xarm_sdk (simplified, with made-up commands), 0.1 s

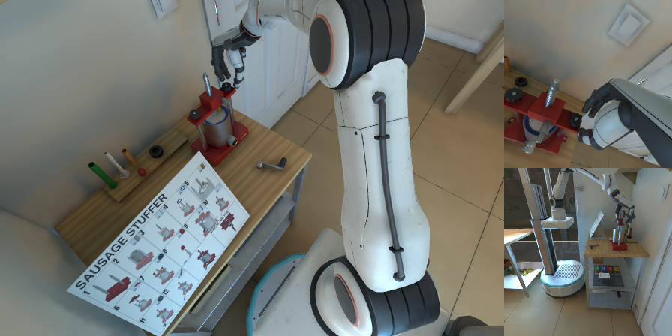R 695 -334 1007, -1 9 -100, 99 -12 -2, 37, tips 21 37 177, 33 96 178, 9 94 178, -14 58 93, -30 55 85. Base. Camera 162 152 1614, 36 -37 -86, -77 -63 -5
arm.set_servo_cartesian([694.9, -334.0, 1006.8, -178.6, -4.9, 83.1])
arm.set_gripper_position(230)
arm.move_thumb(21.3, 36.8, 176.7)
arm.move_index(33.5, 95.8, 177.9)
arm.move_middle(8.6, 94.2, 177.5)
arm.move_ring(-13.8, 57.5, 93.5)
arm.move_little(-30.0, 55.0, 84.5)
base.move(0.0, 0.0, 0.0)

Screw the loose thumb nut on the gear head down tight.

arm.set_servo_cartesian([699.4, -295.7, 1008.6, -178.8, -4.4, 82.9])
arm.set_gripper_position(236)
arm.move_thumb(21.2, 36.7, 176.7)
arm.move_index(34.5, 95.8, 177.9)
arm.move_middle(8.6, 96.3, 177.6)
arm.move_ring(-13.9, 57.7, 93.9)
arm.move_little(-29.6, 54.9, 84.4)
base.move(-0.1, -0.2, -0.1)
